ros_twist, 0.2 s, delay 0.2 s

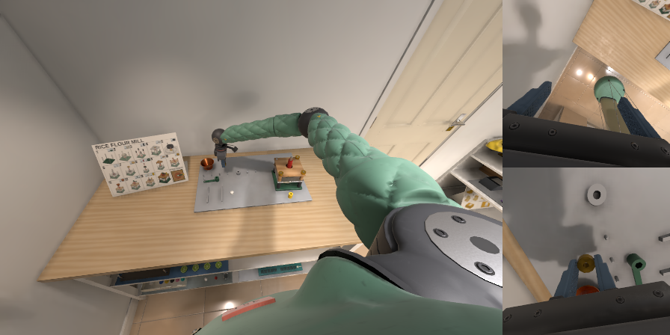R 910 -219 69, 1 0 -100, -91 41 -1, 27. L 589 558 632, 0 0 -100, 0 -100 0, 110. Base. Head -26 45. Camera 139 -30 811, 63 -32 -71, -44 -90 1

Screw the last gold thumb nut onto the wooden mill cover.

right_twist: {linear: {x: -0.110, y: -0.177, z: 0.096}, angular: {x: -0.04, y: -0.01, z: 1.32}}
right_gripper: {position: 0.000}
left_twist: {linear: {x: 0.000, y: 0.000, z: 0.000}, angular: {x: 0.00, y: 0.00, z: 0.00}}
left_gripper: {position: 0.110}
cmd_vel: {linear: {x: 0.000, y: 0.000}, angular: {z: 0.00}}
head: {pan: 0.00, tilt: 0.00}
